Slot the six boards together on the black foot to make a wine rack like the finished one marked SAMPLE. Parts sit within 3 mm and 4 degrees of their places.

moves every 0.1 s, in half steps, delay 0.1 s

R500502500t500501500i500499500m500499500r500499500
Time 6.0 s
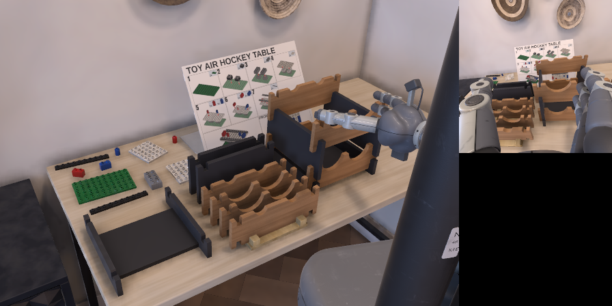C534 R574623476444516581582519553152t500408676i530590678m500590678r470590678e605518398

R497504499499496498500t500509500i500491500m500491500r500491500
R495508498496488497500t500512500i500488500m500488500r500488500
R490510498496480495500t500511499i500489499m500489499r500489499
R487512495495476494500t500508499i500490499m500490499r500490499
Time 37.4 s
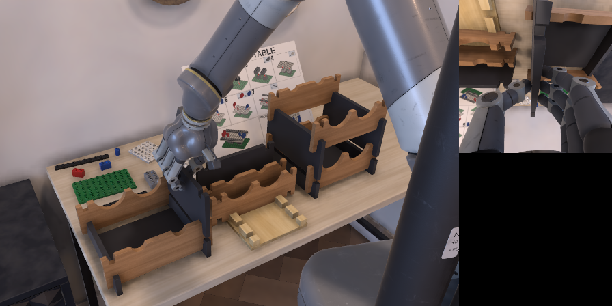C534 R478655462478593528415496448011t500481676i530516678m500516678r470516678e542521396

hold
R500500500i500502500m500502500
R500488500
R500472500
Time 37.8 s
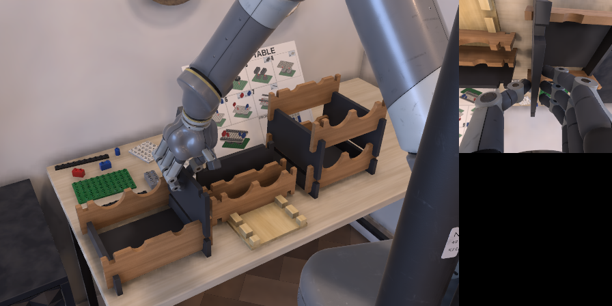C534 R478655462478593528415496448015t500479676i530518678m500518678r470518678e542521396

R502450499t500499500r500501500
R503432501500502500500
R509412509497512499500
R517406521493526499500
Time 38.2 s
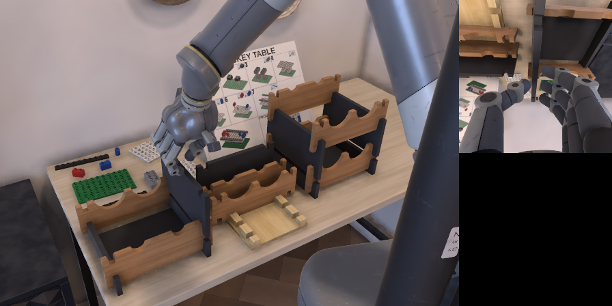C534 R478644462478593529415496448017t500479676i530519678m500519678r470519678e547516392

R528426535488544499500
R539456548488560497500e491500491
R541488553489566496500e476510505
R541512553491568495500e468518517
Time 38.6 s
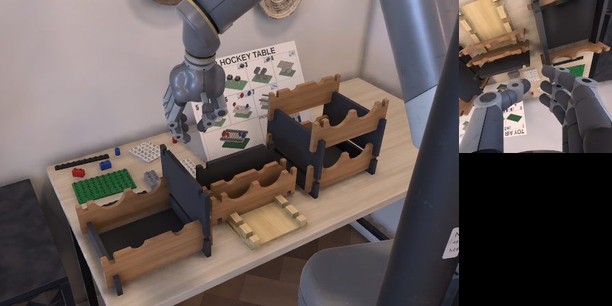C534 R484628469487595527403494478017t500479676i530519678m500519678r470519678e550514387

R544530554496568495500
R544540554498568496500
R543548553500566496500
R545554552504566494500
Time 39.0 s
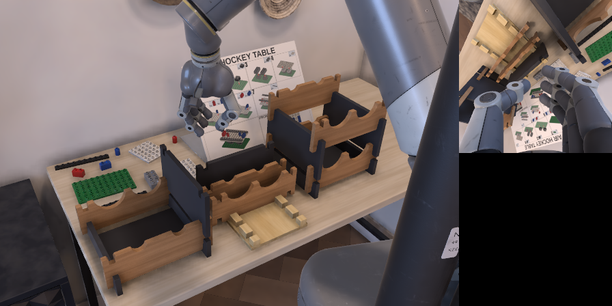C534 R495634482506597524407496536017t500479676i530519678m500519678r470519678e541520394

R542562551506566495500
R540564547508562494500
R536562543511554495500
R528558535509544496500
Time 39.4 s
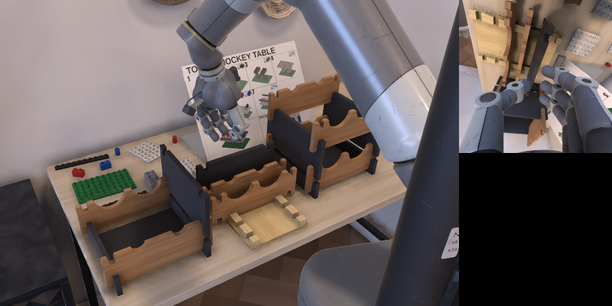C534 R505647493521595522434498575017t500479676i530519678m500519678r470519678e530531402

R519550522507526497500
R510540511504512498500
R503522501
hold
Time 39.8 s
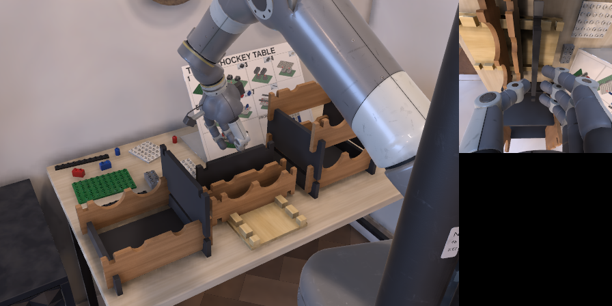C534 R508656497527594521449496586017t500479676i530519678m500519678r470519678e524540407

hold
hold
R500518500502500499500
R501536502
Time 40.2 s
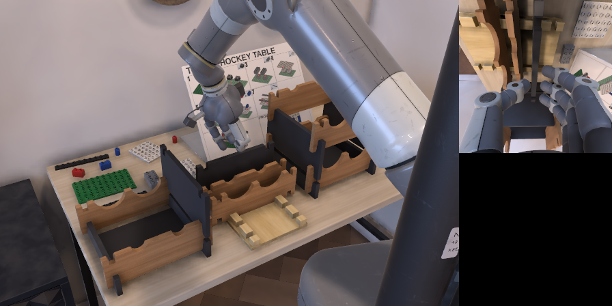C534 R508657497527594521449495586017t500479676i530519678m500519678r470519678e524540407

R501546502
R500546500
R500538500
R500528500
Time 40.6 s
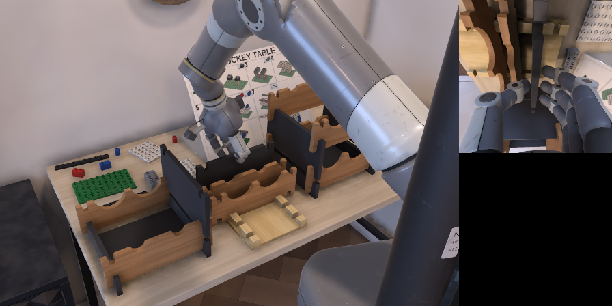C534 R508666497528594521449495586017t500479676i530519678m500519678r470519678e521544410

R500516500
hold
hold
hold
hold
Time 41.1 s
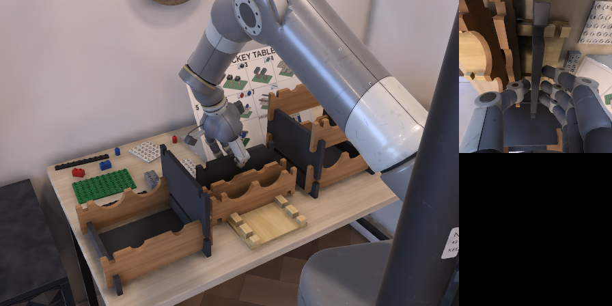C534 R508669498527594522449495586017t500479676i530519678m500519678r470519678e520546411

Rt500505500i500494500m500494500r500495500
hold
Rt500505500i500494500m500494500
Rt500505500i500494499m500494499r500495500
Rt500500499i500498499m500499499r500495500
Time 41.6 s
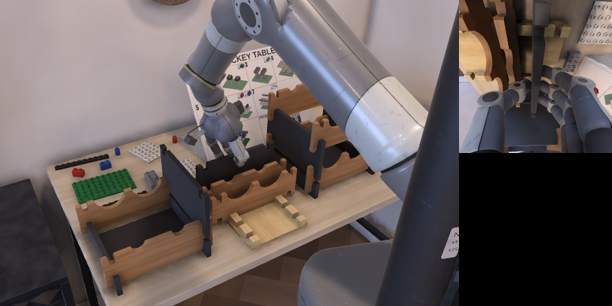C534 R508669498527594522449495586010t500482676i530514679m500515679r470516678e520546411

Rt500504498i500497499m500497499r500499499
Rt500511495i500494498m500494498r500496498
Rt500518493i500492497m500491497r500494497
R500492500t500519492i500491496m500491496r500492497
R500474500m500491496
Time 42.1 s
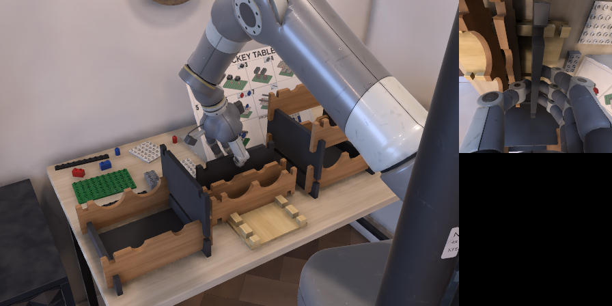C534 R508669498527594522449495586008t500482676i530513678m500513678r470514678e520546411

R500448500i500491496m500490496
R499422498t500517493
R496402495500498500500
R491388491500494500500
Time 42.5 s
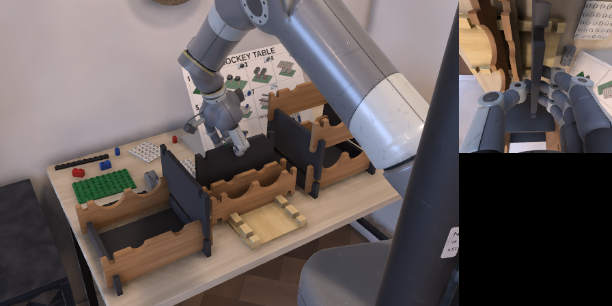C534 R508658498527594522449495586006t500483676i530513678m500513678r470514678e523540407

R481380484500490500500
R471380476500484500500
R461388465499476498500
R448400456499470498500
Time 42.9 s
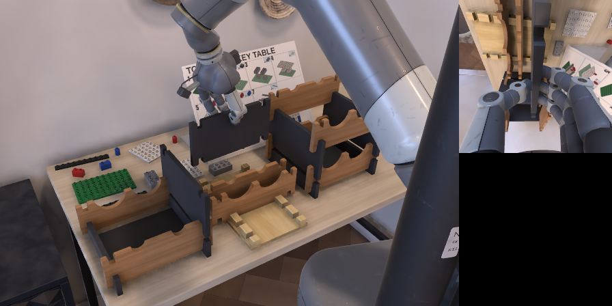C534 R504632494525594524442494581006t500483676i530513678m500513678r470514678e530528398

R434416445500462500500
R421434433500454500500
R415456425500450500500
R407478422500446500500e513476454
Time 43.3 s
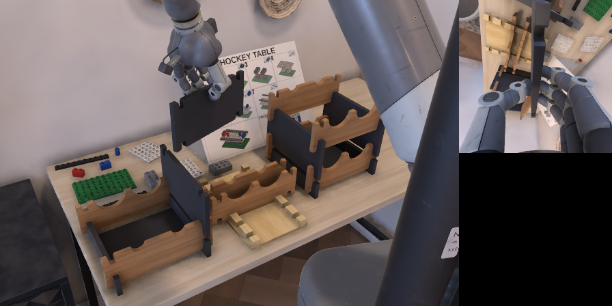C534 R490613482517594531421494561006t500483676i530513678m500513678r470514678e536519387

R406498423500444500500e508484461
R405512421500444500500
R409526422499444503500
R411536425499446503500
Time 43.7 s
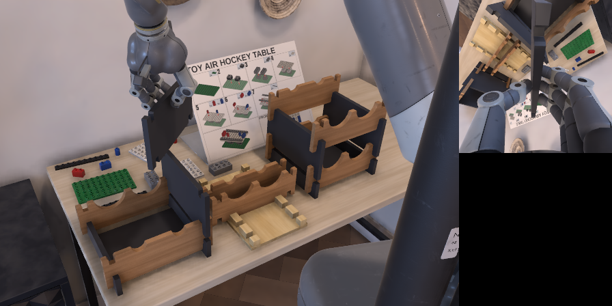C534 R469611465503594535403494523006t500483676i530513678m500513678r470514678e537516379

R414546426499448503500
R414554428501448502500
R419562432501450502500
R423570437499454503500
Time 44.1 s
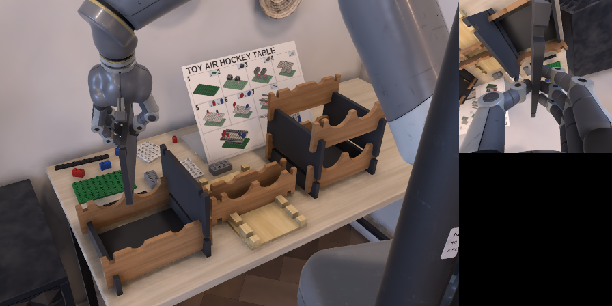C534 R451619450489594534401493487006t500483676i530513678m500513678r470514678e534517378

R434574445498460501500i500491497r500491497
R446572457498468501500
R465564473499478503500
R485552487499490503500
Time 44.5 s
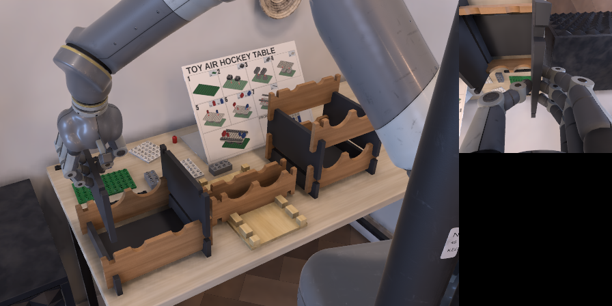C534 R435634437479594528411494455006t500484676i530513678m500513678r470514678e526523381

R499534498
R503516501
hold
hold
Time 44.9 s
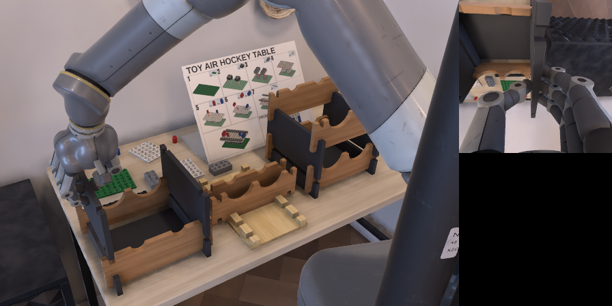C534 R431643434476594526414493449006t500483676i530513678m500513678r470514678e523526383

hold
R501500502500498500500
R500506500
R502520499
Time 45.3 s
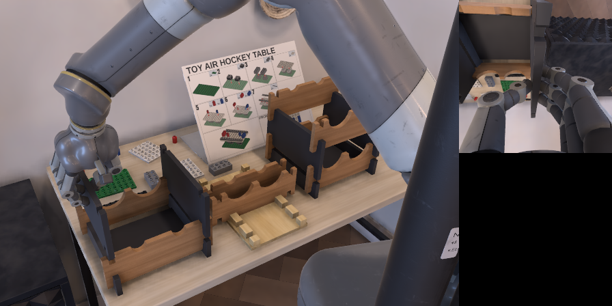C534 R431643434476594526415493449006t500483676i530513678m500513678r470514678e523526383

R501530497501498502500
R500532500
R502528499
R502524499
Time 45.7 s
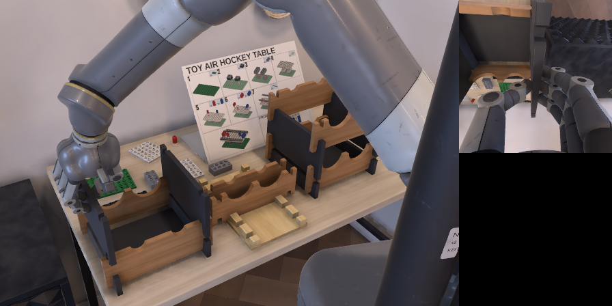C534 R431649434475593526415492448006t500483676i530513678m500513678r470514678e521528384

R500520500
R503520501
R502520499
R500516500r500491496
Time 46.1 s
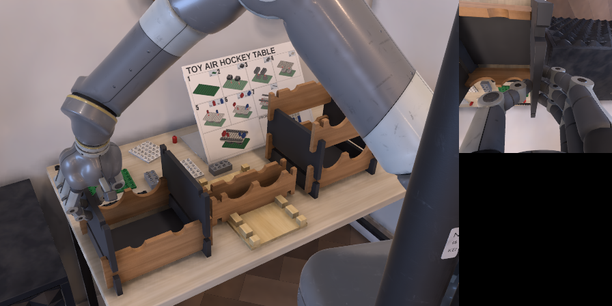C534 R431654434475593526415492448006t500483676i530513678m500513678r470514678e519530385

R500508500
R502504499
hold
hold
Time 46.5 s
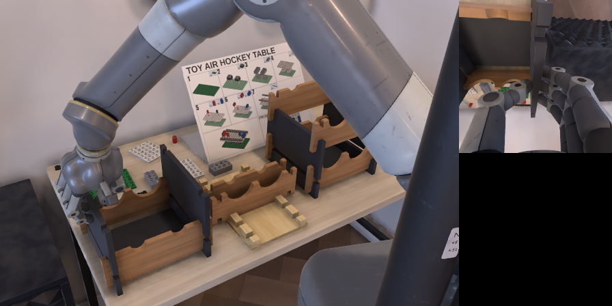C534 R431655434475593526415492448006t500484676i530513678m500513678r470514678e518530385

Rt500508497i500495498m500495498r500495498
R500502500t500501500i500499500m500499500r500499500
Rt500498500i500502500m500502500r500501500
Rt500497500i500503500m500503500r500503500
Rt500497500i500504500m500504500r500504500
Rt500497500
Ri500504500m500503500
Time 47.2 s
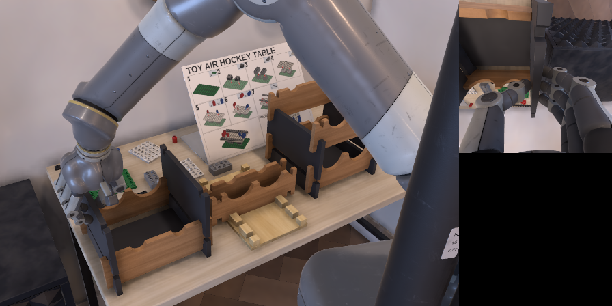C534 R431655434475593526415492448014t500480676i530516679m500517679r470517678e518530385

R500500500t500499500
R500488500r500501500
R500470500
R502446499
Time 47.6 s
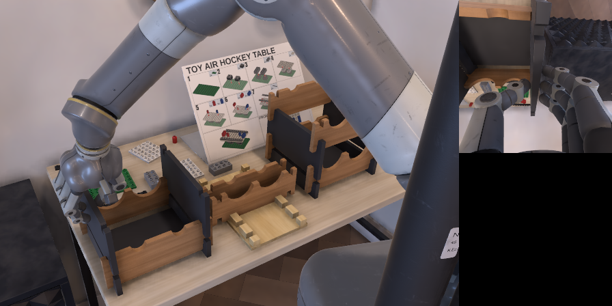C534 R431653434475593526415492448017t500479676i530519679m500519678r470519678e519530385

R506428504498502501500
R523414516495512503500
R545412529489522505500e563456492
R571436546482532509500e569460500
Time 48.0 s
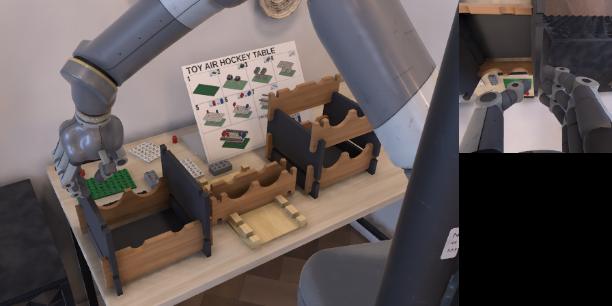C534 R433639435475593526413490451017t500479676i530520679m500519678r470519678e527523383

R590464559475542512500e569468514
R601492567472546511500
R604510568471548509500
R603524566473548508500
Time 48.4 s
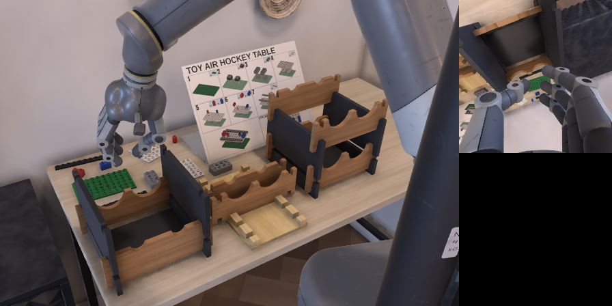C534 R452629447474595518405477481017t500479676i530520679m500519678r470519678e540517386

R600532565473546508500
R599538563474546506500
R597544564473546504500
R595548563473546504500
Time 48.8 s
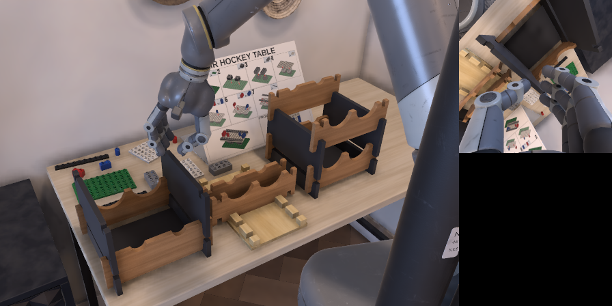C534 R477636463472596506408472526017t500479676i530520679m500519678r470519678e548517394

R596550562475544503500
R596552561474544501500
R593554560476544500500
R588558560476542500500e512534552
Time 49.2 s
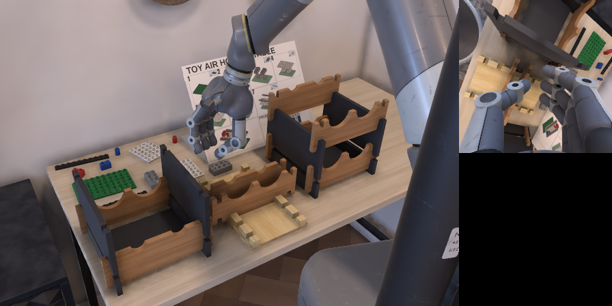C534 R495645475471596498421477556017t500479676i530520679m500519678r470519678e553523407

R586560554477540498500e510540553
R573556547479534497500e514540549
R560550538484528499500e513534540
R539544526490518498500e508524525
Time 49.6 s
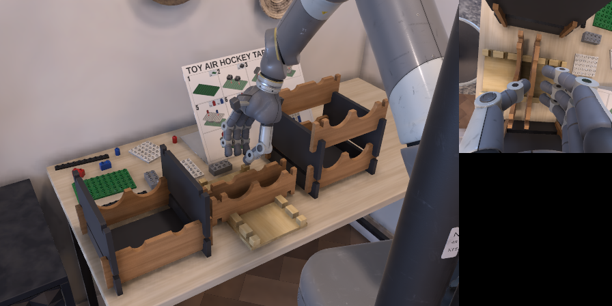C534 R515659488470595488443492582017t500479676i530520679m500519678r470519678e556533420

R519536511496508497500
R506522504500502500500
hold
hold
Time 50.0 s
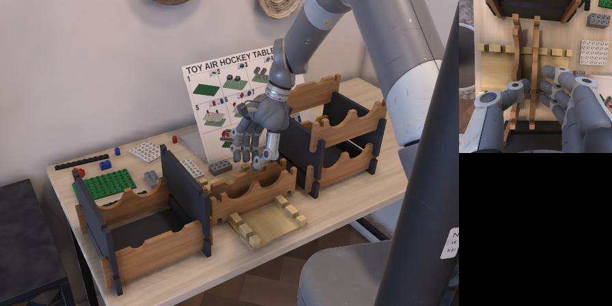C534 R519665491469594487449495586017t500479676i530520679m500519678r470519678e557538426

hold
hold
hold
R500520500
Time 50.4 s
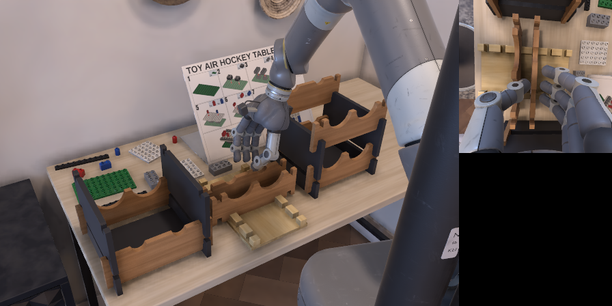C534 R519665490469594487449495586017t500479676i530520679m500519678r470519678e557538426

R497536499499500498500
R498546501
R498546501
R500538500
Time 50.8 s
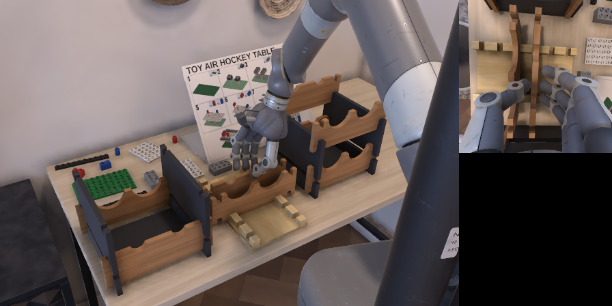C534 R519673490470595487449496586017t500479676i530520679m500519678r470519678e556542428

R501528502
R500516500
hold
R502502499
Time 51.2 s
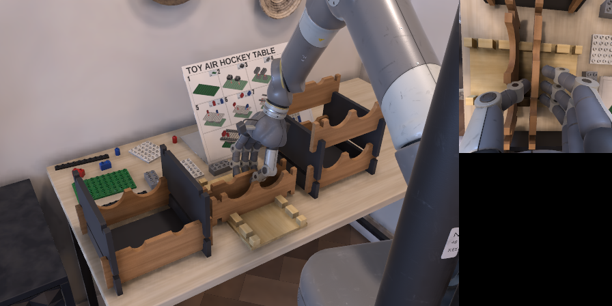C534 R519677490470595487449496586017t500479676i530520679m500519678r470519678e556545431

hold
Rt500505500i500495500m500495500r500495500
Rt500506500i500494500m500494500r500494500
Ri500494500m500494500
Rt500506500i500493500m500494500r500494500
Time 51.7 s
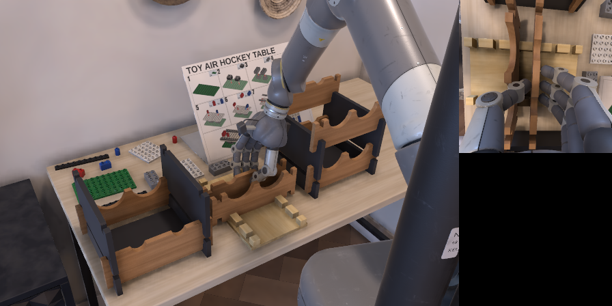C534 R519677490470595487449496586011t500481676i530516679m500516679r470516679e556545431

Rt500502499i500498499m500498499r500499499
Rt500508497i500495498m500496498r500496498
Rt500515493i500493496m500493496r500493496
Rt500519491i500490496m500490496r500490496
R500500500
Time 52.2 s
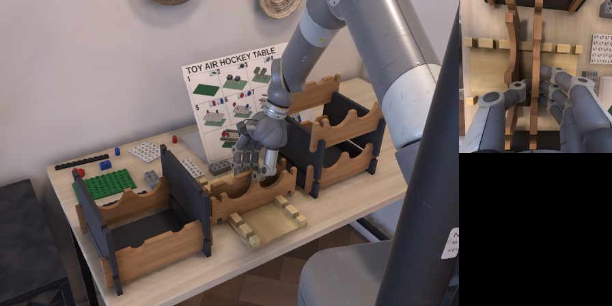C534 R519677490470595487449496586007t500483676i530514679m500514678r470514678e556545431

R500484500
R500464500
R500440500
R499420498
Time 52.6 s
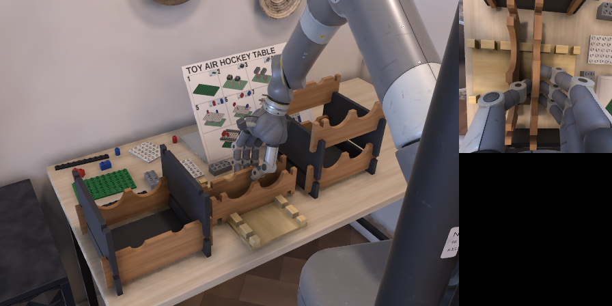C534 R519674491470595487449495586006t500484676i530514678m500514678r470513678e556543429

R496406495
R493400490
R489398485
R484400481
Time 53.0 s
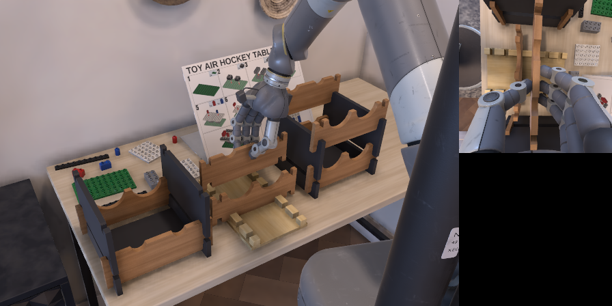C534 R518654489470595488449495586006t500484676i530514678m500514678r470513678e557532420

R479402475
R474406468
R467412458
R459420451
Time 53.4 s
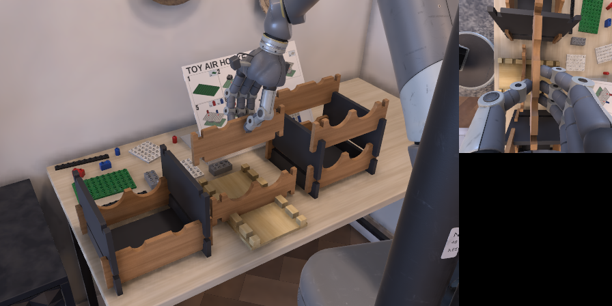C534 R514634485470595488449495586006t500484676i530514678m500514678r470513678e559522408

R453432443500500500500
R446442433
R440456427
R437472424
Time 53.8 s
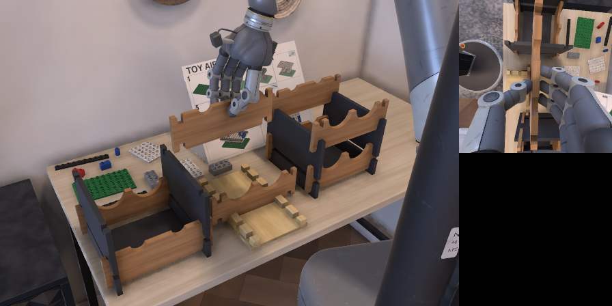C534 R505617473470595488449495586006t500484676i530514678m500514678r470513678e559515395

R436490422501500502500
R435500420
R434512418
R435524420
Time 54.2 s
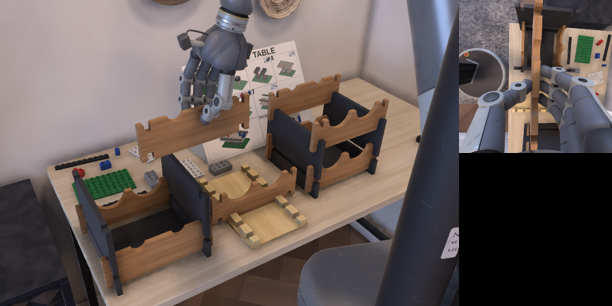C534 R491612456470595489449494586006t500484676i530514678m500514678r470513678e559510385

R438538426
R442548430
R454556440501498502500
R466558456e480502494
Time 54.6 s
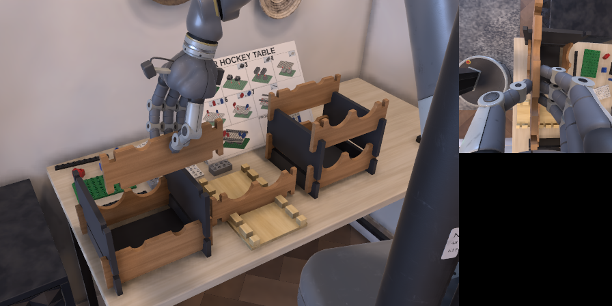C534 R475619437470595489449494586006t500484676i530514678m500514678r470513678e555510381

R482552476
R494540492
R499522498
R500508500
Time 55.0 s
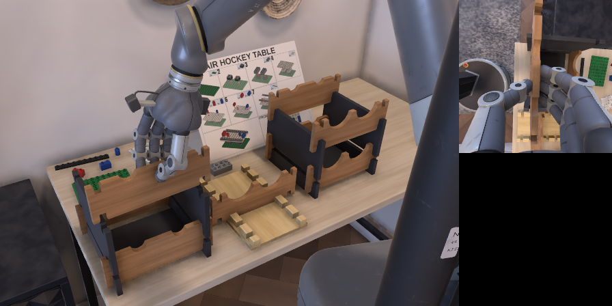C534 R470630431469595489448493585006t500484676i530514678m500514678r470513678e551512382

hold
hold
R503514501501502502500
R503528501501504502500
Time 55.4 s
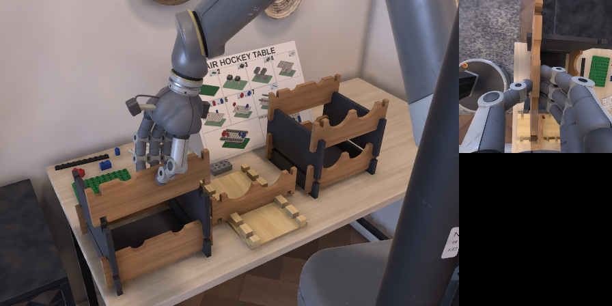C534 R470631431469594489448493585006t500484676i530514678m500514678r470513678e550512383

R500534500
R500532500500502500500
R502526499
R502522499
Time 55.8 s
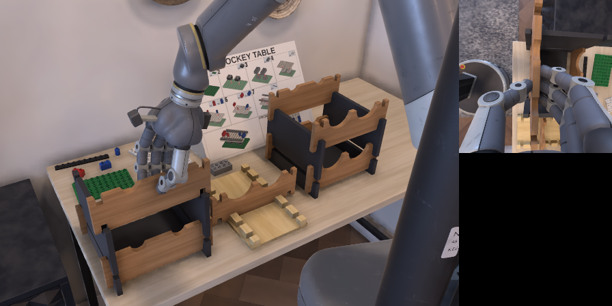C534 R470638431469594490450493586006t500484676i530514678m500514678r470513678e548513385

R500522500
R500520500
R500516500
R500512500
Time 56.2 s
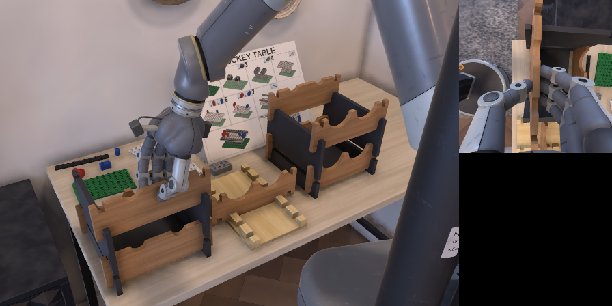C534 R470642431469594490450493587006t500484676i530514678m500514678r470513678e547514387

R500508500
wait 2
Rt500509497i500495498m500495498r500496499
Rt500499500i500499500m500499500r500499500
Rt500498500i500502500m500502500r500501500
R500504500t500497500i500503500m500503500r500503500
